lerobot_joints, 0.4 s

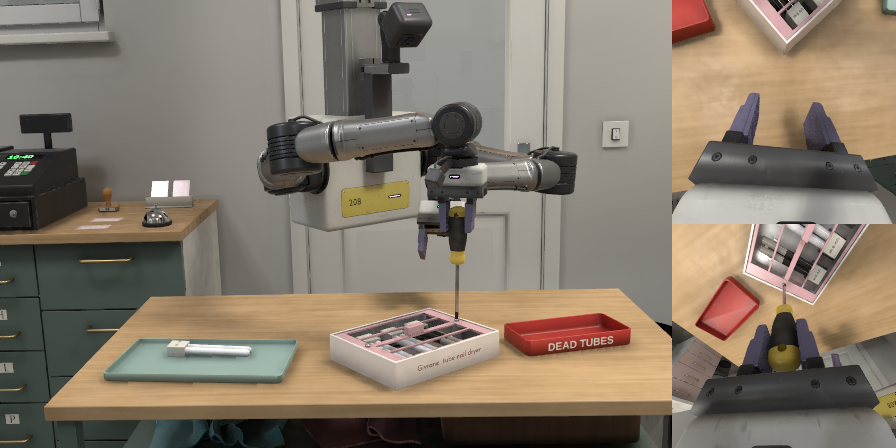R joints 105 30 -95 64 -79 98 87, 652 -241 220, 0 0 -100, -80 -60 0, 31. L joints 87 11 -86 107 -123 66 51, 483 -138 126, 41 -50 -76, -77 -64 1, 56. Torso joints 250. Base. Camera 1667 -1161 496, -82 54 -19, 55 83 -3
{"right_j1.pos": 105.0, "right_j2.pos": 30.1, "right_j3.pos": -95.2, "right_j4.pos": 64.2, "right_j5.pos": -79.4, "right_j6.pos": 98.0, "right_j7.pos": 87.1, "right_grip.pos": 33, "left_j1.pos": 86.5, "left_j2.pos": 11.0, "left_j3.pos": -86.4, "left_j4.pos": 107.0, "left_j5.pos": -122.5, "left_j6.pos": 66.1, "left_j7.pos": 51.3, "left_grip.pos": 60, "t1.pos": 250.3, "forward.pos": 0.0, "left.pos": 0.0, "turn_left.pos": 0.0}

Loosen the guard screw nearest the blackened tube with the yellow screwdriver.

{"right_j1.pos": 103.7, "right_j2.pos": 30.7, "right_j3.pos": -93.1, "right_j4.pos": 65.1, "right_j5.pos": -80.9, "right_j6.pos": 98.3, "right_j7.pos": 37.3, "right_grip.pos": 23, "left_j1.pos": 86.5, "left_j2.pos": 11.1, "left_j3.pos": -86.4, "left_j4.pos": 107.1, "left_j5.pos": -122.6, "left_j6.pos": 66.1, "left_j7.pos": 51.3, "left_grip.pos": 60, "t1.pos": 250.9, "forward.pos": -0.1, "left.pos": 0.0, "turn_left.pos": 0.0}
